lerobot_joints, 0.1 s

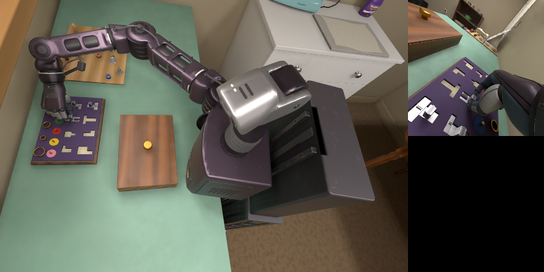R joints 89 39 -96 67 136 -78 -78, 522 -129 834, -12 10 -99, -17 98 12, 3, tips 13 28 104, 13 51 105, 6 37 59, -8 35 52, -18 34 47. Torso joints 525. Base. Camera 195 201 1490, -16 -47 -87, -97 -9 23
{"j1.pos": 88.7, "j2.pos": 38.9, "j3.pos": -95.8, "j4.pos": 67.0, "j5.pos": 135.8, "j6.pos": -77.5, "j7.pos": -77.9, "grip.pos": 4, "thumb_x.pos": 13.3, "thumb_y.pos": 27.9, "thumb_z.pos": 104.1, "index_x.pos": 13.2, "index_y.pos": 51.1, "index_z.pos": 105.4, "middle_x.pos": 5.5, "middle_y.pos": 36.8, "middle_z.pos": 59.2, "ring_x.pos": -8.2, "ring_y.pos": 34.5, "ring_z.pos": 52.3, "little_x.pos": -18.0, "little_y.pos": 33.7, "little_z.pos": 47.3, "t1.pos": 524.6, "forward.pos": 0.0, "left.pos": 0.0, "turn_left.pos": 0.0}

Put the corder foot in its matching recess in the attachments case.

{"j1.pos": 88.7, "j2.pos": 38.9, "j3.pos": -95.7, "j4.pos": 66.9, "j5.pos": 135.8, "j6.pos": -77.6, "j7.pos": -78.0, "grip.pos": 9, "thumb_x.pos": 13.2, "thumb_y.pos": 25.0, "thumb_z.pos": 104.3, "index_x.pos": 13.1, "index_y.pos": 53.8, "index_z.pos": 105.5, "middle_x.pos": 5.5, "middle_y.pos": 36.7, "middle_z.pos": 59.1, "ring_x.pos": -8.2, "ring_y.pos": 34.7, "ring_z.pos": 52.2, "little_x.pos": -17.8, "little_y.pos": 33.1, "little_z.pos": 47.7, "t1.pos": 524.6, "forward.pos": -0.1, "left.pos": -0.1, "turn_left.pos": 0.0}
